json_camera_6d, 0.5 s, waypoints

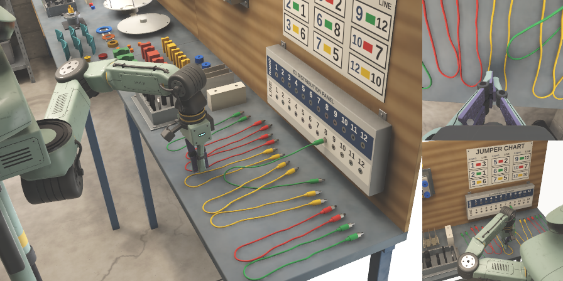R -27 64 1320, 11 82 57, 45 47 -76, 0. Base. Camera 829, -9 -82 -56
{"arm": {"position": [-0.027, 0.064, 1.320], "rotation": [0.886, -0.342, 0.313, 0.449, 0.467, -0.762], "gripper": 0.000}, "base": [0.000, 0.000, 0.000]}

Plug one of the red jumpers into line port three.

{"arm": {"position": [-0.038, 0.042, 1.357], "rotation": [0.901, -0.328, 0.283, 0.418, 0.486, -0.768], "gripper": 0.000}, "base": [0.000, 0.000, 0.000]}
